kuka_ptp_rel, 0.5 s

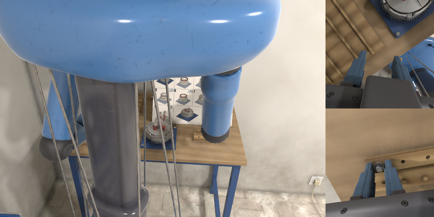R joints -8 15 73 0 -89 -12, 523 -154 35, 0 0 -100, -34 94 0, 22. L joints 0 -37 138 0 -80 -29, 286 215 144, 34 0 -94, -45 -88 -17, 50. Torso joints 830. Base. Camera -590 -348 920, 76 33 -56, 41 -91 1

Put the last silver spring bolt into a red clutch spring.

R: PTP_REL {A1 0.12, A2 0.08, A3 -0.13, A4 -0.01, A5 -0.06, A6 -0.14}
R: GRIP(0.0)
L: PTP_REL {A1 -0.01, A2 0.06, A3 -0.03, A4 0.00, A5 -0.05, A6 0.01}
